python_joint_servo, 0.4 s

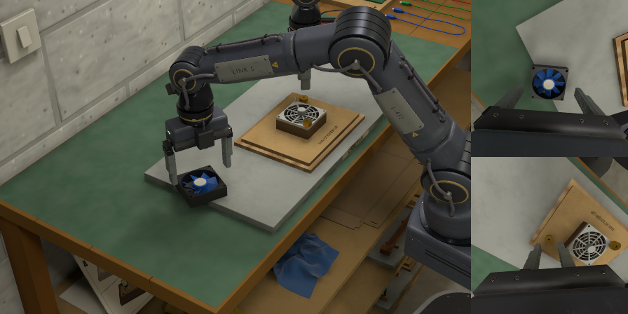R joints -41 55 -1 55 -15 83 -6, 497 120 96, 0 0 -100, -76 65 0, 34. L joints 21 23 -9 75 -15 73 -45, 453 485 74, 0 0 -100, -33 -94 0, 104. Torso joints 425. Base. Camera -466 1275 986, 58 -56 -59, -71 -70 -4
right.servo_j([-0.712, 0.967, -0.012, 0.960, -0.259, 1.446, -0.098])
right.gripper.move(0.034)
left.servo_j([0.368, 0.400, -0.159, 1.312, -0.256, 1.267, -0.792])
left.gripper.move(0.104)
torso.move(0.425)
base.move(0.000, 0.000, 0.000)

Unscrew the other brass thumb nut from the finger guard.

right.servo_j([-0.891, 0.984, -0.152, 0.949, -0.120, 1.468, 0.725])
